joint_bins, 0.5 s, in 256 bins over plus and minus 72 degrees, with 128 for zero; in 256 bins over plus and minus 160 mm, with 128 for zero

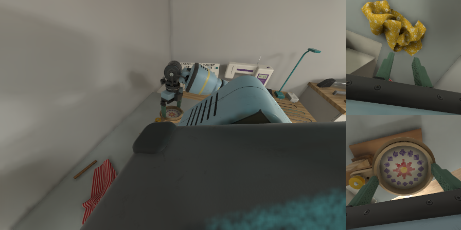R joints -29 69 63 119 -95 105 31, 283 -541 217, 3 3 -100, -35 -94 -4, 109. L joints 137 59 -118 127 98 -78 -17, 388 268 216, 1 0 -100, 99 16 1, 38. Torso joints 453. Base. Head -70 40. Camera 111 -78 598, 26 -72 -64, -94 -34 0

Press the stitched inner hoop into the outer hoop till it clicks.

130 128 133 127 132 133 127 255 128 129 128 129 128 128 128 89 128 128 128 128 128 128
